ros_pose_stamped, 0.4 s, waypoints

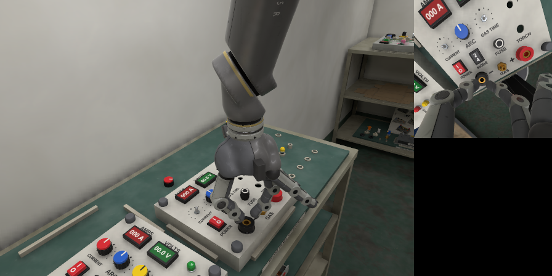R 413 149 103, -2 -3 -100, -56 -83 4, 12, tips 0 -19 175, 30 119 162, 0 16 178, -30 122 159. Base. Camera 179 510 501, 60 -65 -48, -75 -66 -5
pose: {position: {x: 0.4131, y: 0.1488, z: 0.1025}, orientation: {x: 0.956, y: -0.291, z: -0.007, w: 0.018}}
gripper: {position: 0.0124}
thumb: {thumb_x: 0.0000, thumb_y: -0.0194, thumb_z: 0.1754}
index: {index_x: 0.0303, index_y: 0.1194, index_z: 0.1616}
middle: {middle_x: 0.0000, middle_y: 0.0163, middle_z: 0.1778}
ring: {ring_x: -0.0303, ring_y: 0.1221, ring_z: 0.1594}
base: {forward: 0.0000, left: 0.0000, turn_left: 0.000}

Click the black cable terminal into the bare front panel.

pose: {position: {x: 0.4132, y: 0.1489, z: 0.0988}, orientation: {x: 0.955, y: -0.297, z: -0.008, w: 0.020}}
gripper: {position: 0.0006}
thumb: {thumb_x: 0.0000, thumb_y: -0.0132, thumb_z: 0.1754}
index: {index_x: 0.0303, index_y: 0.1245, index_z: 0.1564}
middle: {middle_x: 0.0000, middle_y: 0.0099, middle_z: 0.1778}
ring: {ring_x: -0.0303, ring_y: 0.1248, ring_z: 0.1564}
base: {forward: 0.0000, left: 0.0000, turn_left: 0.001}
